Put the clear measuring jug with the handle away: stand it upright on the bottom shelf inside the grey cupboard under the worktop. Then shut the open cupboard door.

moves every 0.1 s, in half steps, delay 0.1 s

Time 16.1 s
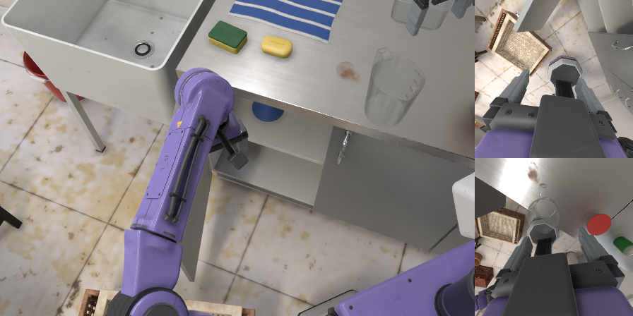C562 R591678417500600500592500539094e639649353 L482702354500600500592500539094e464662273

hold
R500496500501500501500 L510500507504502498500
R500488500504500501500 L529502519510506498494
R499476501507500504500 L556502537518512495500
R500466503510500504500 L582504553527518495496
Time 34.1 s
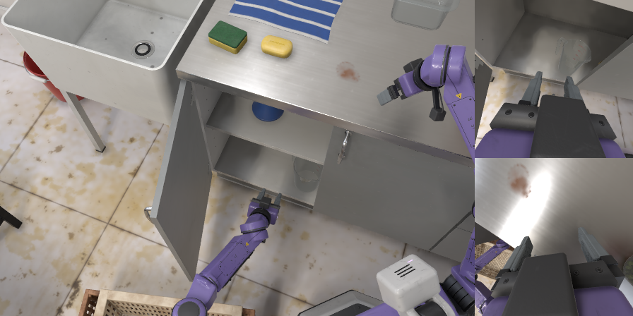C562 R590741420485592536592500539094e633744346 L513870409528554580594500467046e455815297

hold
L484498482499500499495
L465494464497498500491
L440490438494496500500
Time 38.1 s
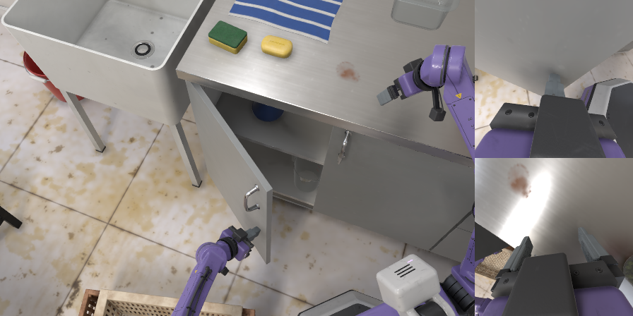C562 R590741420485592536592500539094e633744345 L503855372561558554570493428000e447803264

L606498586507520493500
L594498587505518491500
L586496587505516491500
L574496584505512491500
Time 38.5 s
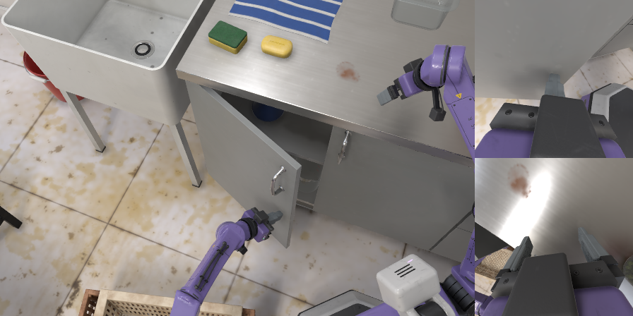C562 R590741420485592536592500539094e633744345 L520855385570553548560493420000e450803285

L566496579506510494500
L554498573506508494500
L547498569504508496500
L541498564503506494500
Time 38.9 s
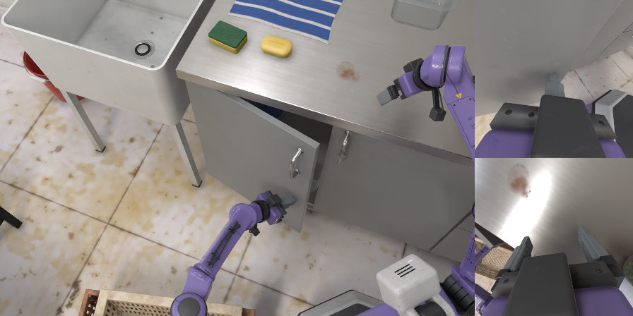C562 R590741420485592536592500539094e633744345 L533854399576549543553493416000e458808302

L537498560503504494500
L531498554504504496500
L527498547e535524541
L518498531501502499500
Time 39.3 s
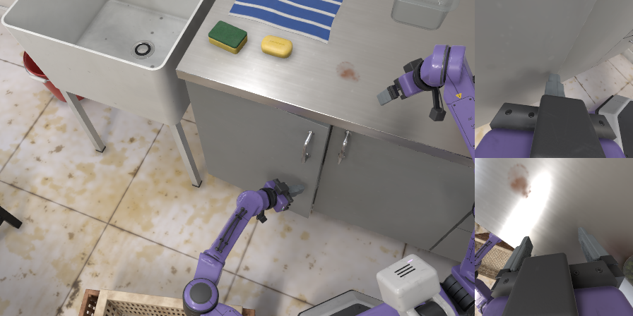C562 R590741420485592536592500539094e633744345 L539854408579546541550493414000e465811311

hold
L503500506
hold
hold
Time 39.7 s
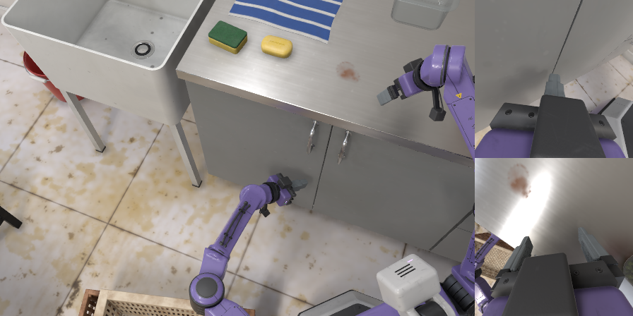C562 R590741420485592536592500539094e633744345 L541854411579546541549492413000e467812312

L494500483500500500510
L485500464500500500540
L474498437500500500540
L470498422500500500540
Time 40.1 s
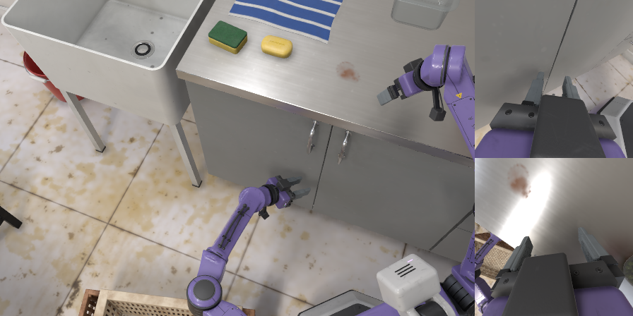C562 R590741420485592536592500539094e633744345 L539854408579546541549492413050e465812311

L471500423500500500540
L477500437500500500515
L485500461
L492500479
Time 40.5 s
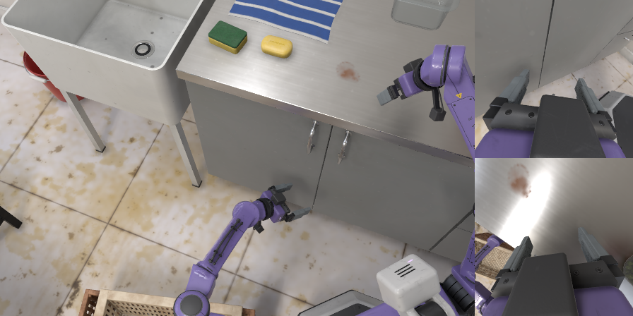C562 R590741420485592536592500539094e633744345 L535854397579545542550493414094e457810301

hold
hold
hold
L500500500
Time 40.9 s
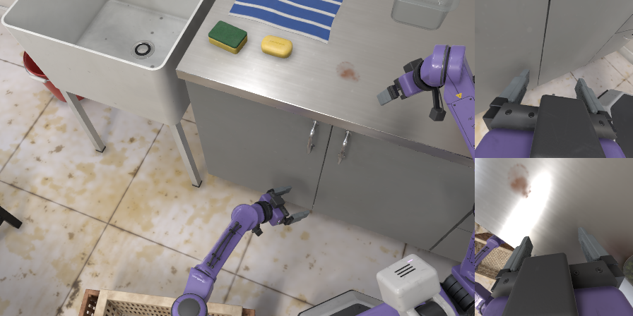C562 R590741420485592536592500539094e633744345 L534854395579546541550493414094e456810298

hold
hold
hold
hold
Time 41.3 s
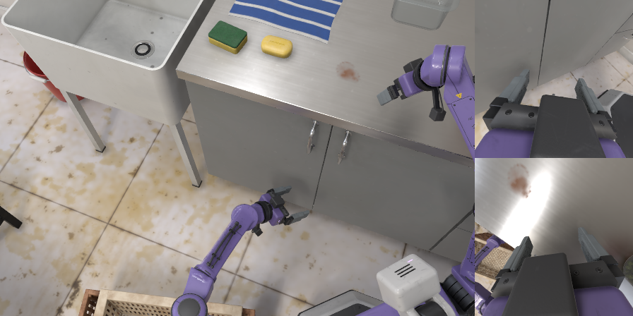C562 R590741420485592536592500539094e633744345 L534854395579546541550493414094e456810298

hold
hold
hold
hold
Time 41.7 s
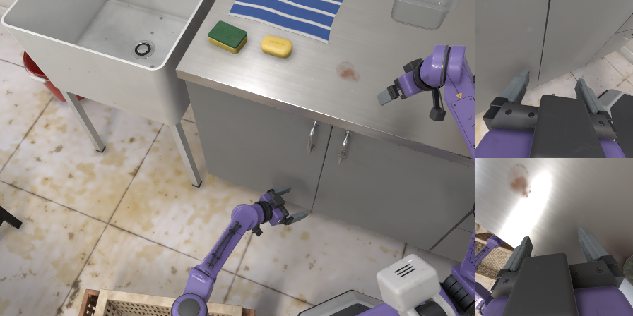C562 R590741420485592536592500539094e633744345 L534854395579546541550493414094e456810298

done
